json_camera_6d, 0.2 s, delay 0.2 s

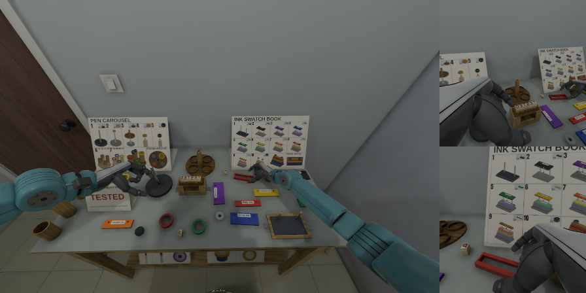R 158 149 758, -64 49 59, 20 -64 75, 41, tips 15 9 124, 15 85 126, 6 43 74. L -238 122 479, 67 55 50, 3 65 -76, 34, tips 15 -13 125, 15 -81 125, 7 -44 74. Base. Camera 653, 0 -76 -65
{"right": {"position": [0.158, 0.149, 0.758], "rotation": [-0.741, -0.596, -0.309, 0.199, -0.635, 0.746], "gripper": 0.041, "thumb": [0.015, 0.009, 0.124], "index": [0.015, 0.085, 0.126], "middle": [0.006, 0.043, 0.074]}, "left": {"position": [-0.238, 0.122, 0.479], "rotation": [0.743, -0.523, -0.418, 0.027, 0.647, -0.762], "gripper": 0.034, "thumb": [0.015, -0.013, 0.125], "index": [0.015, -0.081, 0.125], "middle": [0.007, -0.044, 0.074]}, "base": [0.000, 0.000, 0.000]}

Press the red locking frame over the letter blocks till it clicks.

{"right": {"position": [0.137, 0.160, 0.786], "rotation": [-0.742, -0.595, -0.309, 0.200, -0.636, 0.746], "gripper": 0.030, "thumb": [0.015, 0.015, 0.124], "index": [0.015, 0.077, 0.126], "middle": [0.006, 0.044, 0.074]}, "left": {"position": [-0.239, 0.122, 0.479], "rotation": [0.743, -0.523, -0.417, 0.027, 0.647, -0.762], "gripper": 0.035, "thumb": [0.015, -0.013, 0.125], "index": [0.015, -0.081, 0.125], "middle": [0.007, -0.044, 0.074]}, "base": [0.000, 0.000, 0.000]}
